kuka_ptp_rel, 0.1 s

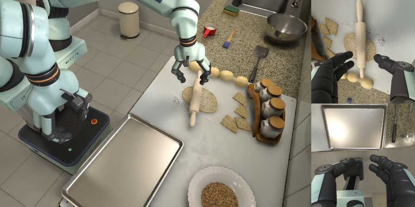R joints -17 32 -20 64 -41 103 66, 653 -283 259, 0 0 -100, -13 -99 0, 39, tips 0 -34 176, 15 28 177, -15 28 177. L joints -7 60 6 40 -58 86 8, 840 182 117, 24 7 -97, -93 -28 -25, 57, tips 0 42 177, 15 -38 178, -15 -38 178. Torso joints 502. Camera 983 -450 735, -27 56 -78, 88 47 2

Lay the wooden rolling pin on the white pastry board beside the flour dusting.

R: PTP_REL {A1 -0.19, A2 0.07, A3 -0.25, A4 0.04, A5 0.12, A6 -0.06, A7 1.57}
R: GRIP(36.2)
R: SET_thumb({thumb_x 0.0, thumb_y 1.6, thumb_z -0.9})
R: SET_index({index_x 0.0, index_y -2.1, index_z -0.7})
R: SET_middle({middle_x 0.0, middle_y -2.1, middle_z -0.7})
L: PTP_REL {A1 0.05, A2 0.66, A3 0.11, A4 -0.78, A5 0.08, A6 -0.08, A7 -0.58}
L: GRIP(57.6)
